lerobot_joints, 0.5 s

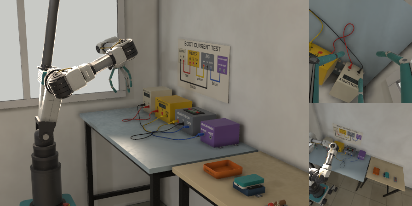R joints 124 -3 -91 97 98 -86 7, 541 220 173, 26 2 -97, -5 100 1, 107, tips 0 -60 199, 52 30 199, -51 30 200. Torso joints 217. Base. Camera -313 -2319 695, 37 90 -22, 92 -38 0
{"j1.pos": 123.6, "j2.pos": -2.7, "j3.pos": -91.2, "j4.pos": 97.4, "j5.pos": 97.9, "j6.pos": -86.3, "j7.pos": 7.1, "grip.pos": 61, "thumb_x.pos": 0.0, "thumb_y.pos": -60.1, "thumb_z.pos": 199.4, "index_x.pos": 51.5, "index_y.pos": 30.3, "index_z.pos": 199.5, "middle_x.pos": -51.4, "middle_y.pos": 30.1, "middle_z.pos": 199.6, "t1.pos": 217.3, "forward.pos": 0.0, "left.pos": 0.0, "turn_left.pos": 0.0}

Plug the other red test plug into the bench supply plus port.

{"j1.pos": 126.4, "j2.pos": -2.7, "j3.pos": -87.3, "j4.pos": 98.3, "j5.pos": 104.4, "j6.pos": -89.7, "j7.pos": 8.5, "grip.pos": 62, "thumb_x.pos": 0.0, "thumb_y.pos": -60.5, "thumb_z.pos": 199.4, "index_x.pos": 52.0, "index_y.pos": 30.7, "index_z.pos": 199.4, "middle_x.pos": -51.9, "middle_y.pos": 30.5, "middle_z.pos": 199.6, "t1.pos": 217.9, "forward.pos": -0.1, "left.pos": 0.0, "turn_left.pos": 0.0}
